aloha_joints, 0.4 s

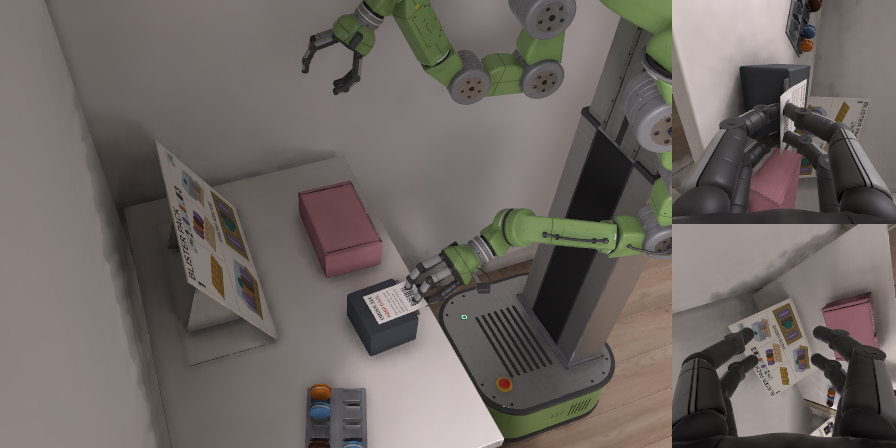R joints 9 -9 87 73 118 151 -48, 554 -270 373, 60 -9 -80, -72 37 -58, 65, tips 18 -41 147, 18 41 146, -18 41 146, -18 -40 147. L joints -21 -36 21 113 131 46 28, 493 144 79, 91 7 -42, 42 3 91, 0, tips 19 6 145, 18 -5 145, -18 -4 145, -18 6 145. Torso joints 684. Base. Camera 935 898 1192, -23 -65 -72, -94 33 0
[-0.361, -0.635, 0.360, 1.969, 2.292, 0.809, 0.494, 0.00, 0.019, 0.006, 0.145, 0.018, -0.005, 0.145, -0.018, -0.004, 0.145, -0.018, 0.006, 0.145, 0.153, -0.150, 1.517, 1.266, 2.055, 2.631, -0.829, 0.52, 0.018, -0.041, 0.147, 0.018, 0.041, 0.146, -0.018, 0.041, 0.146, -0.018, -0.040, 0.147, 0.684, 0.000, 0.000, 0.000]

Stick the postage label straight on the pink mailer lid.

[-0.353, -0.659, 0.405, 2.008, 2.345, 0.866, 0.400, 0.00, 0.018, -0.021, 0.128, 0.018, 0.031, 0.118, -0.018, 0.031, 0.118, -0.018, -0.029, 0.119, 0.154, -0.153, 1.521, 1.267, 2.054, 2.633, -0.831, 0.52, 0.018, -0.041, 0.146, 0.018, 0.041, 0.146, -0.018, 0.040, 0.146, -0.018, -0.040, 0.147, 0.684, 0.000, 0.000, 0.000]
